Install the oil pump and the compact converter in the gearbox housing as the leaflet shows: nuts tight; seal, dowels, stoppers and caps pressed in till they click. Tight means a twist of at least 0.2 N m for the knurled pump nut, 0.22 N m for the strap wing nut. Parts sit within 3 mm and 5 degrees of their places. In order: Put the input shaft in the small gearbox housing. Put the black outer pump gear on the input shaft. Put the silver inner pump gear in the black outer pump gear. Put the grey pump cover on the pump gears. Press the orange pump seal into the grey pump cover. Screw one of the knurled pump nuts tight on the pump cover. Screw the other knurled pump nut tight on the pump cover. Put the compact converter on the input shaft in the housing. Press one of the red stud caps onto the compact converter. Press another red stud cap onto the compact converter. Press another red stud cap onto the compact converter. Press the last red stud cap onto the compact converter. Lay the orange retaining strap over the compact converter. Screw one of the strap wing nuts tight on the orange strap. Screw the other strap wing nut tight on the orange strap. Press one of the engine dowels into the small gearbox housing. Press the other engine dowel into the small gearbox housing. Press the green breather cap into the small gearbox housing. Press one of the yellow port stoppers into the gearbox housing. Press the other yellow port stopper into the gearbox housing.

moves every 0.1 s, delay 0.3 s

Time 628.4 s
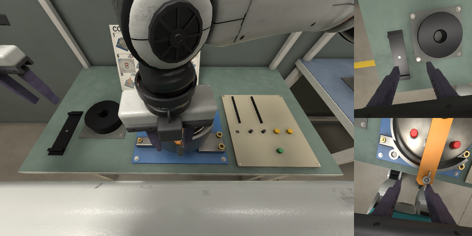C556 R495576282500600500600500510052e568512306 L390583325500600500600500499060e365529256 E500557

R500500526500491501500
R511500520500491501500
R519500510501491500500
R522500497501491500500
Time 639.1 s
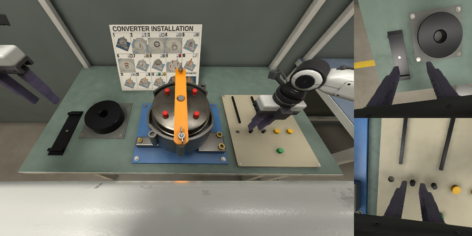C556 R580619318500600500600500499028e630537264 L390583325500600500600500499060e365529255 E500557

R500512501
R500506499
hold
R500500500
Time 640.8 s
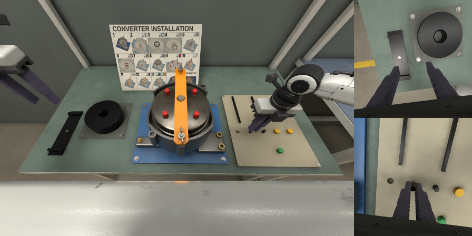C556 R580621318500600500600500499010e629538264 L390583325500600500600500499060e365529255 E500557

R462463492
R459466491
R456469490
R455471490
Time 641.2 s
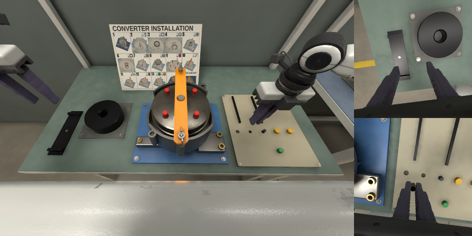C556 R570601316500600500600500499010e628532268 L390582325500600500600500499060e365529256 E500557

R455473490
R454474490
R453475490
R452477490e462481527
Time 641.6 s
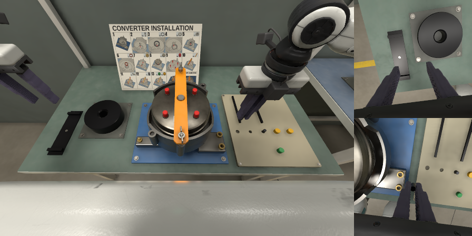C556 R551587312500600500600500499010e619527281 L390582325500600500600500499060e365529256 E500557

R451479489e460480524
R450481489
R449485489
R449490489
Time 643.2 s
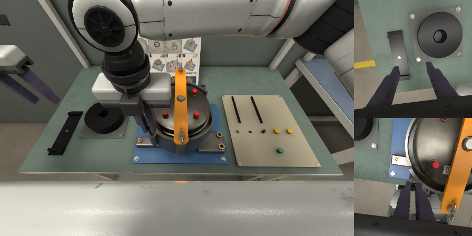C556 R480581297500600500600500499010e555516307 L390583325500600500600500499060e365529255 E500557

R501513501
R500514501
R500513500
R500512500
R500514500
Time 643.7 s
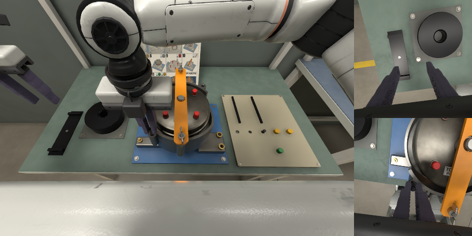C556 R481583297500600500600500499010e555517307 L390583325500600500600500499060e365529255 E500557

R500513500
R500508500
R500503500
R500499500
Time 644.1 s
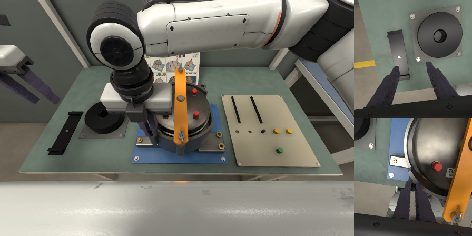C556 R481587297500600500600500499011e555519308 L390583325500600500600500499060e365529256 E500557

R500498500
hold
hold
hold
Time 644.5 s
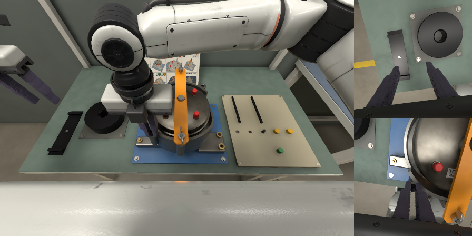C556 R481587297500600500600500499010e555519308 L390583325500600500600500499060e365529255 E500557

R500500500
hold
hold
hold
R500500500500500500512
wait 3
R500499500
R500490500
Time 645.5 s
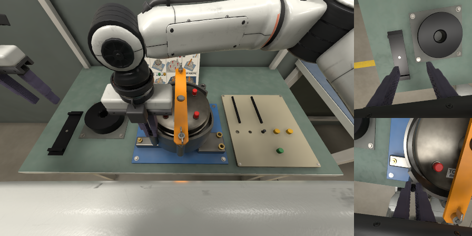C556 R481587297500600500600500499014e555520308 L390583325500600500600500499060e365529256 E500557

R501477500
R507473501
R515475503500500500506
R529481506
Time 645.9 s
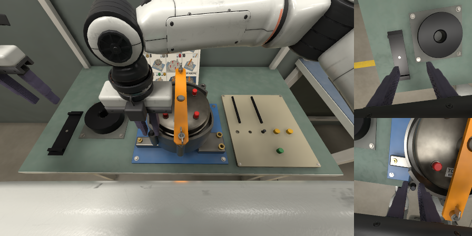C556 R481584297500600500600500499022e555519307 L390583325500600500600500499060e365529255 E500557

R543488508
R551493510
R553498510
R553503509e551505486
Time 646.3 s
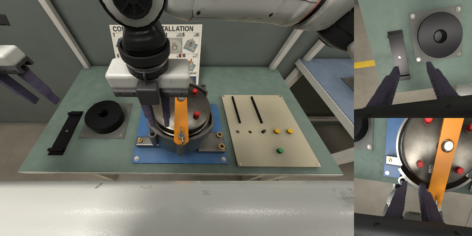C556 R491574299499600500600501499028e563514307 L390583325500600500600500499060e365529255 E500557

R553508509
R552511510
R551514510
R551516510
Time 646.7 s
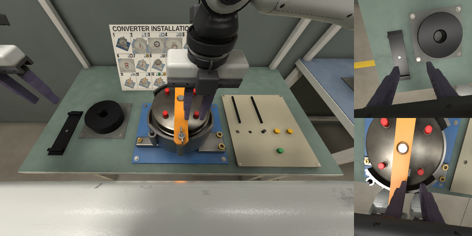C556 R514574303499600500600501499028e586516302 L390583325500600500600500499060e365529255 E500557

R551518509
R550520509
R549520509e533510466
R549521510e528507466
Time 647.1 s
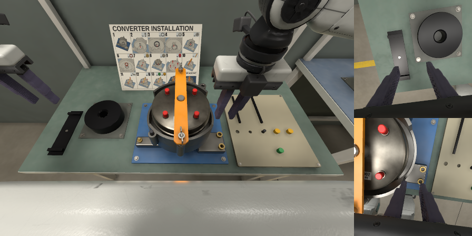C556 R537580308499600500600501499028e607522291 L390583325500600500600500499060e365529255 E500557

R548522510
R548524509
R547525509
R546527509
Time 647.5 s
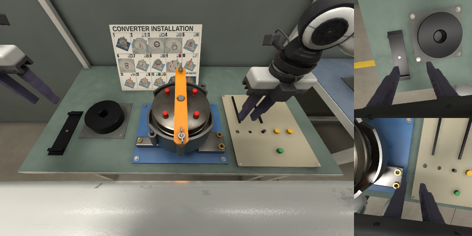C556 R559590312499600499600501500028e623528276 L390583325500600500600500499060e365529256 E500557

R544529509
R541532508
R537536507
R526534505
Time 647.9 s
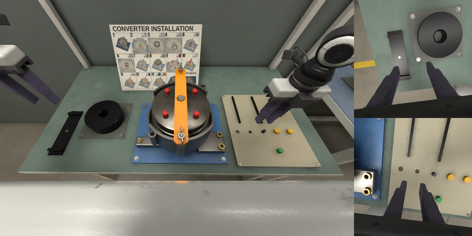C556 R580601315499600499600501500028e631532262 L390583325500600500600500499060e365529255 E500557

R514528503
R505516501
R501505500
hold
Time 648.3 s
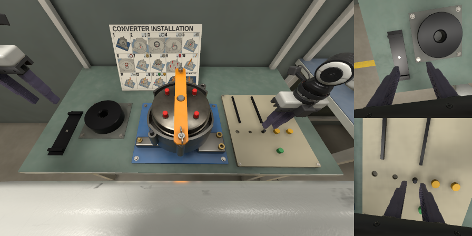C556 R594616318499600499600501500028e633535256 L390583325500600500600500499060e365529255 E500557

R500500500
hold
R500508500
R499517500
R499518500
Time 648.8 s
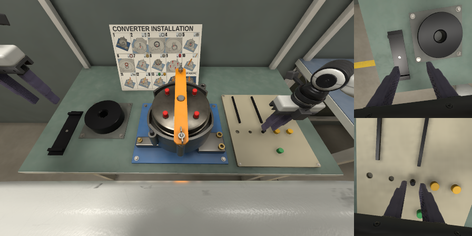C556 R594619318500600500600500500028e633536256 L390583325500600500600500499060e365529256 E500557

R500513500
R500507500
hold
hold
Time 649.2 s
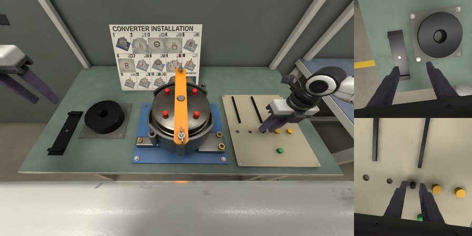C556 R594625318500600499600500499028e632538257 L390583325500600500600500499060e365529255 E500557

R500500500500500500472
hold
hold
hold
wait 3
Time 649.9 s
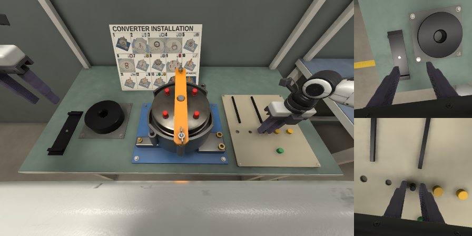C556 R594627318500600499600500499028e632538257 L390583325500600500600500499060e365529256 E500557

hold
R500495500e500495501
R500483500
R497470501
R489462504
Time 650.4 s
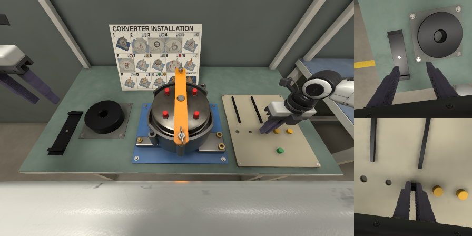C556 R594627318500600499600500499010e632538257 L390583325500600500600500499060e365529255 E500557

R480460508
R471462513
R463465516
R459469517
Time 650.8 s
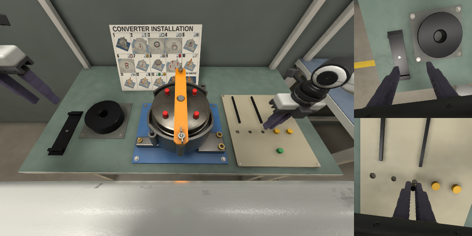C556 R592615319500600500600500499010e633535257 L390583325500600500600500499060e365529256 E500557

R457473518e479490538
R456476519e474489538
R454478520e471491537
R454480520e469491534
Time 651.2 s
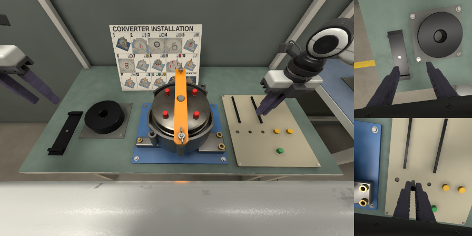C556 R577599325500600499600500499010e627533270 L390583325500600500600500499060e365529255 E500557

R454481520
R453482520
R452484520
R453487520
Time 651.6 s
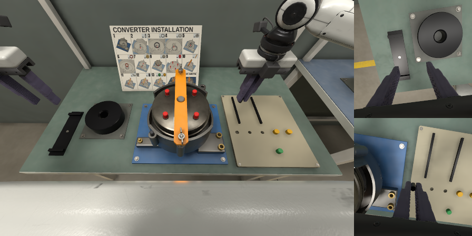C556 R557590334500600499600500499010e614528286 L390584325500600500600500499060e365529255 E500557

R456490519
R465495515e467493514
R477499511
R489500505
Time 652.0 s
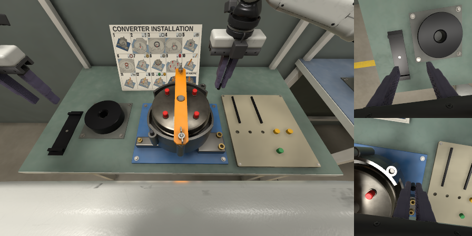C556 R536582343500600499600500499010e595525300 L390583325500600500600500499060e365529256 E500557

hold
hold
hold
hold
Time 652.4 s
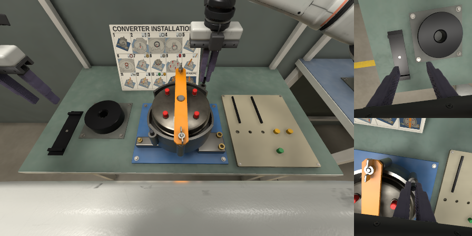C556 R525581348500600499600500499010e584523304 L390583325500600500600500499060e365529255 E500557

R501507501
R501513501
R500515500
R500513500
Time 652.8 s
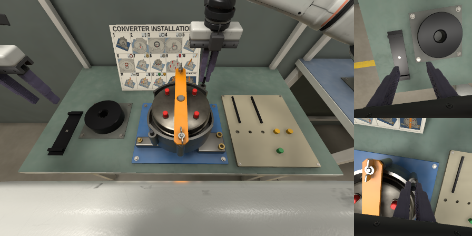C556 R524581348500600500600500499010e585523304 L390583325500600500600500499060e365529255 E500557

R500512500
R500515500
R500514500
hold
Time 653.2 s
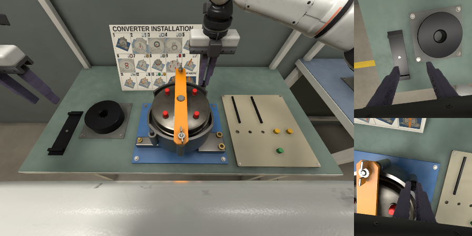C556 R525585348500600500600500499010e585525304 L390583325500600500600500499060e365529256 E500557

R500505500
R500501500
R500500500
hold
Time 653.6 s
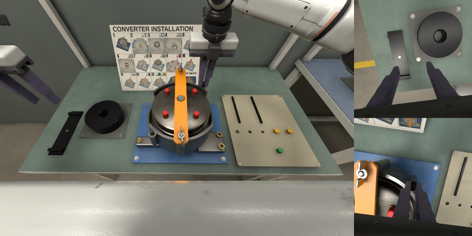C556 R525587349500600500600500499010e585526304 L390583325500600500600500499060e365529256 E500557

hold
R500500500500500500512
hold
hold
hold
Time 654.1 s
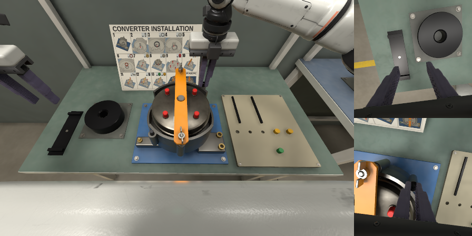C556 R525587348500600500600500499010e585526304 L390583325500600500600500499060e365529256 E500557

hold
hold
R500494500
R500483500
R503479498
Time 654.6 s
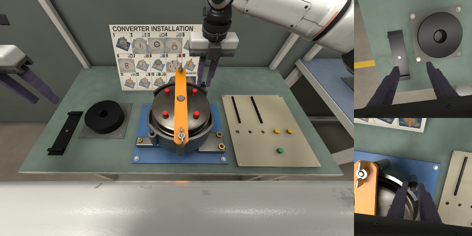C556 R525587348500600500600500499022e585526304 L390583325500600500600500499060e365529256 E500557

R509485494
R519495487500500500514
R531504479e534500485
R539511474
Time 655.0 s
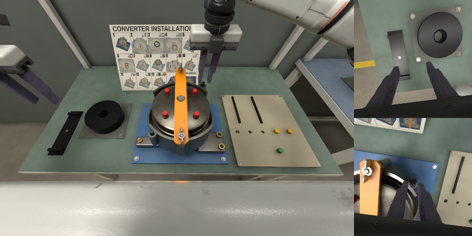C556 R525581348500600500600500499022e585524304 L390583325500600500600500499060e365529256 E500557

R541515472
R542517472
R542518472
R542519471
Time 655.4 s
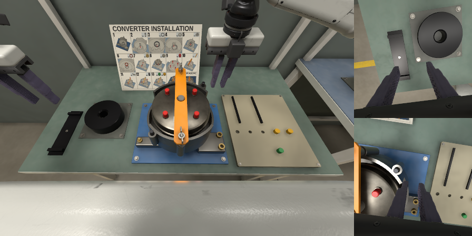C556 R538582340500600500600500499029e599524297 L390583325500600500600500499060e365529256 E500557

R542519471
R543519472
R542518472e528503457
R542519472
